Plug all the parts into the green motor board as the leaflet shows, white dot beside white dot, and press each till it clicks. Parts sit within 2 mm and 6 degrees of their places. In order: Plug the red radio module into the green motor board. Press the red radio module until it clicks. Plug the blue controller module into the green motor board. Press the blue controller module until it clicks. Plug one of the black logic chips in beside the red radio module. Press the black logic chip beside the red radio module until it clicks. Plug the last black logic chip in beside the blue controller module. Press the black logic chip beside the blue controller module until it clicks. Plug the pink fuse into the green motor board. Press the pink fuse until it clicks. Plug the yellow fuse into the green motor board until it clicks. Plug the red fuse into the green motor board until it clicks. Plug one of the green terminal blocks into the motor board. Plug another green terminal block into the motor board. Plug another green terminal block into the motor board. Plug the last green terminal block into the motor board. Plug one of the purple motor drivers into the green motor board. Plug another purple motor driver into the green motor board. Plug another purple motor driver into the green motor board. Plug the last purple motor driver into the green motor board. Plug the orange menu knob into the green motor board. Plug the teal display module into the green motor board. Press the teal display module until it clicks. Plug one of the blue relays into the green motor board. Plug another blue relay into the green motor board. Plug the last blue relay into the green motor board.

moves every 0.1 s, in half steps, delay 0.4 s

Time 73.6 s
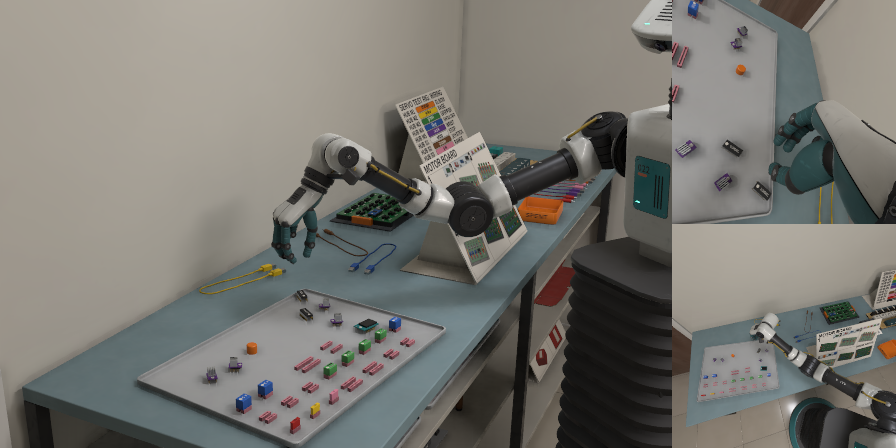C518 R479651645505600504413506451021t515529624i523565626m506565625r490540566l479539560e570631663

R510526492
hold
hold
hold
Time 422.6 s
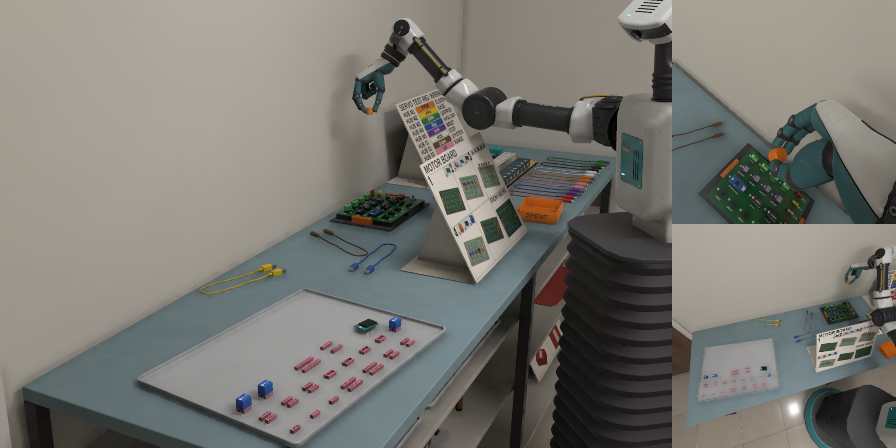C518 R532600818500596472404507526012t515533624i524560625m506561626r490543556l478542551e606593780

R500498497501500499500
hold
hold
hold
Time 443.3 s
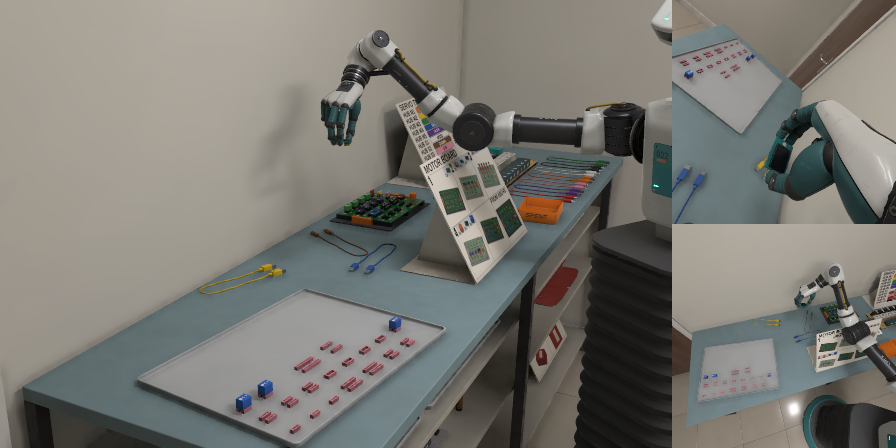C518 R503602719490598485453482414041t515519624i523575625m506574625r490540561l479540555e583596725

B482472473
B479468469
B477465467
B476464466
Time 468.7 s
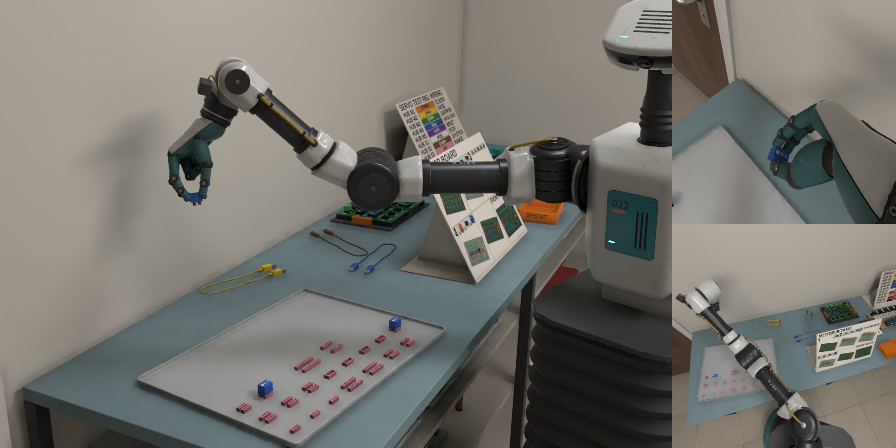C518 R433600617515592464404523518012t515534625i524560626m506561625r490542556l478542551e515595618

R506496500
hold
hold
hold
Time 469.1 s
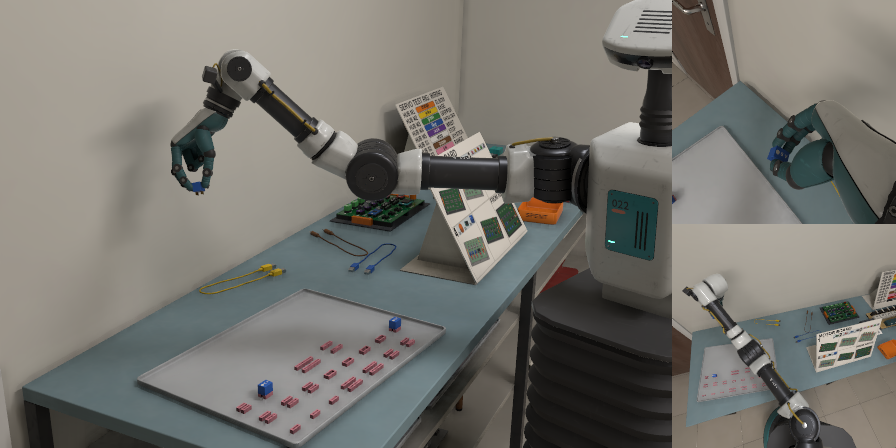C518 R433600617516591463404523516012t515534625i524560626m506561625r490542556l478542551e516593618

hold
hold
hold
R507498498
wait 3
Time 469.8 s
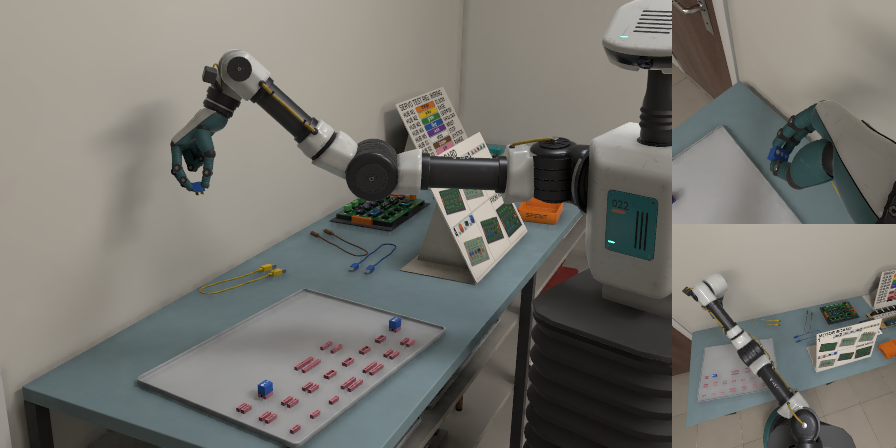C518 R433600617515592463404523517012t515534625i524560626m506561625r490542556l478542551e516594618

hold
B498499500
B495498499
B492496499
R507494504 B488494499
B484492498
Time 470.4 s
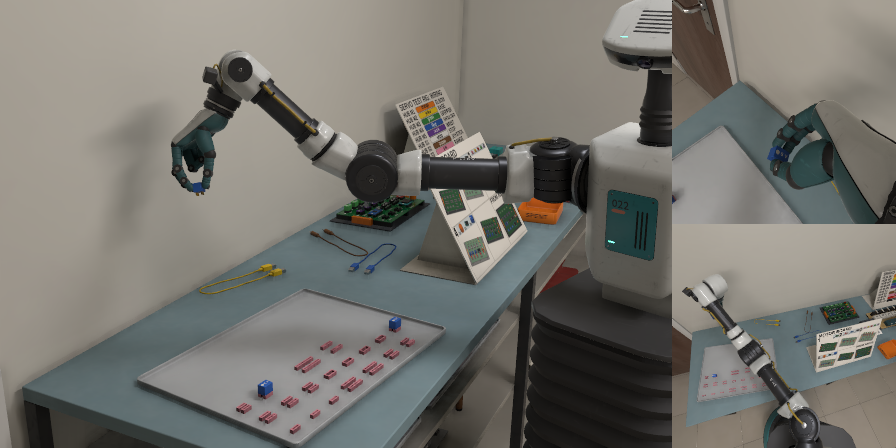C518 R433600617516592463404523517012t515534625i524560626m506561625r490542556l478542551e516594619

R506496503 B480491497
B477489497
B473488497
B470486496
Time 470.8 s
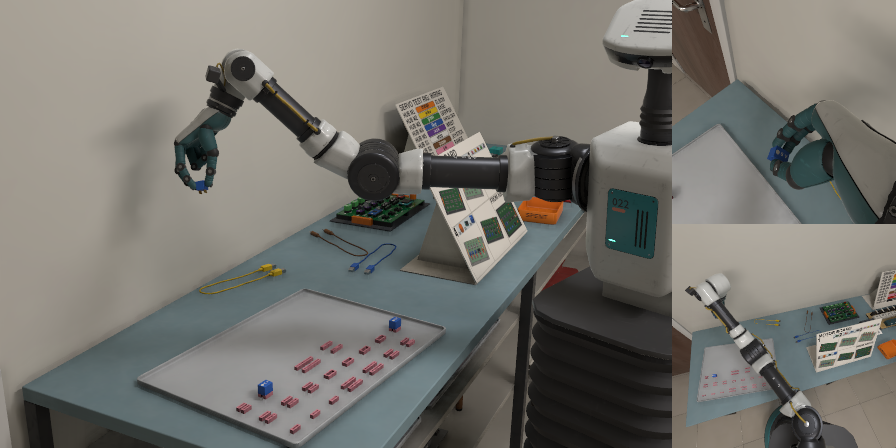C518 R435600622515592463404523517012t515534625i524560626m506561625r490542556l478542551e518594624

B467485496
B465483496
B462482495
B459480495
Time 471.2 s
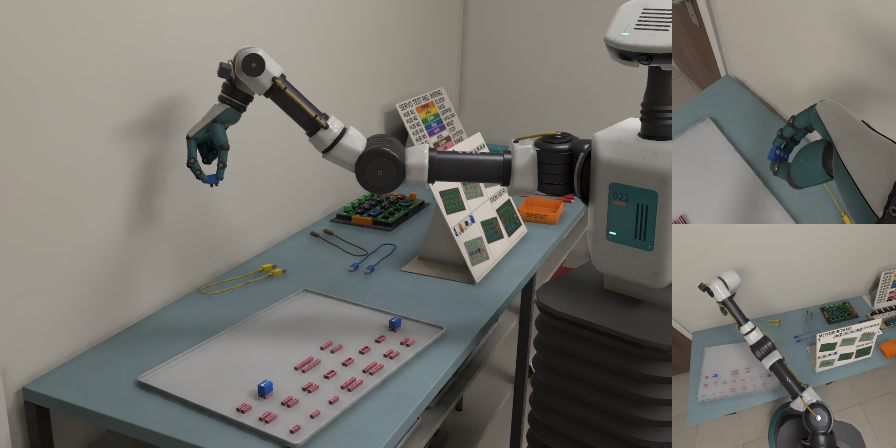C518 R440600634515592463404523518012t515534625i524560626m506561625r490542556l478542551e523594637

B457480495
B454479494
B453478494
B450476494
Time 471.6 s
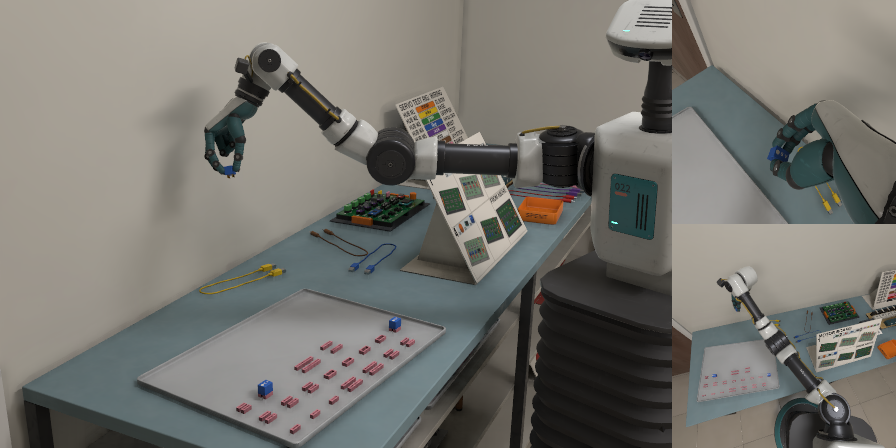C518 R448600655515592462405523519012t515534625i524560626m506561625r490542556l478542551e530594654

B449476494
B448476493
B446475493
B446475493
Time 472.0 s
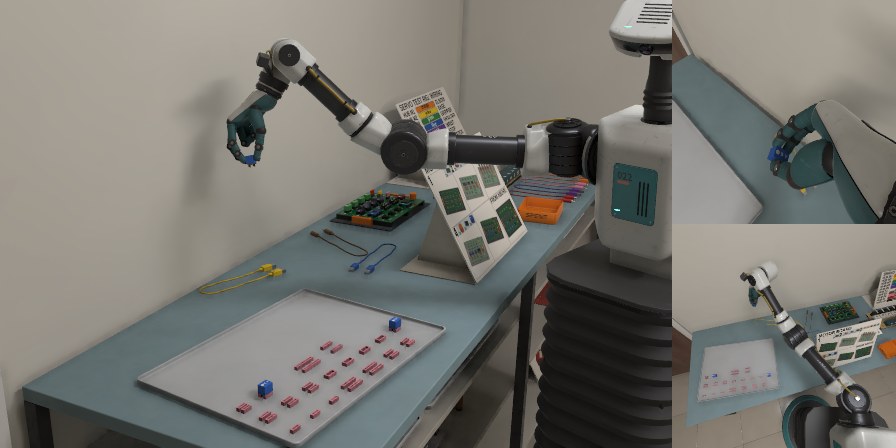C518 R456600675514592462405523521012t515534625i524560626m506561625r490542556l478542551e539594676

B446475494
B446474493
B444474493
B445475493
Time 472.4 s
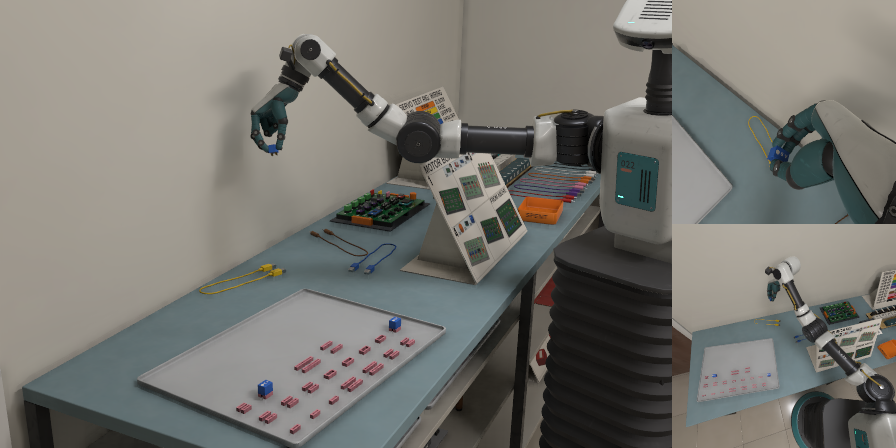C518 R467600701513592462405523522012t515534625i524560626m506561625r490542556l478542551e550594701

B446475494
B447474493
B447475493
B449476494
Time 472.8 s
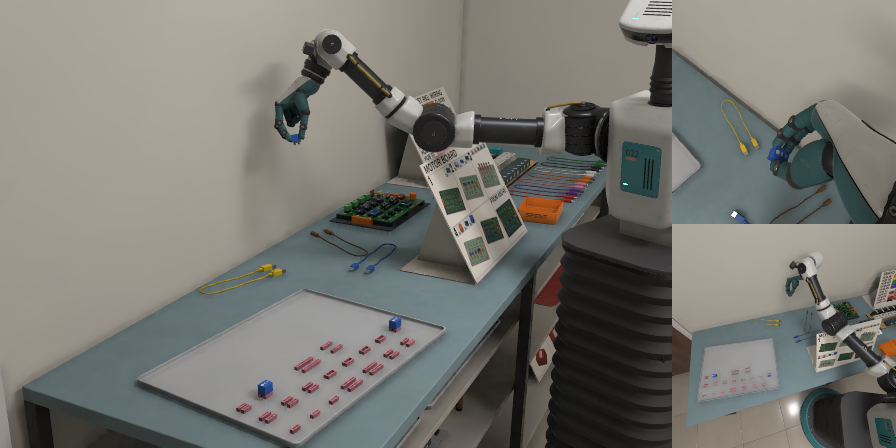C518 R479600728513592462406523524012t515534625i524560626m506561625r490542556l478542551e562594726

B450477494
B452478494
B453478494
B456479495
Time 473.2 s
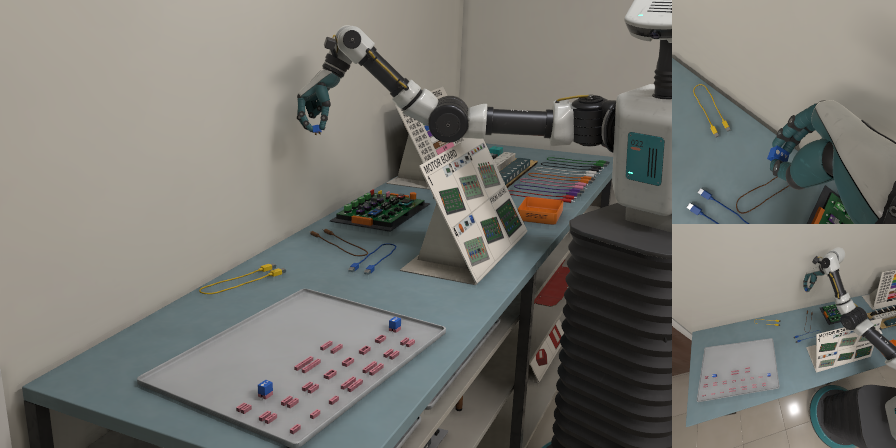C518 R491600754512592461406523526012t515534625i524560626m506561625r490542556l478542551e574594750

B458480495
B460482495
B463483495
B466484496
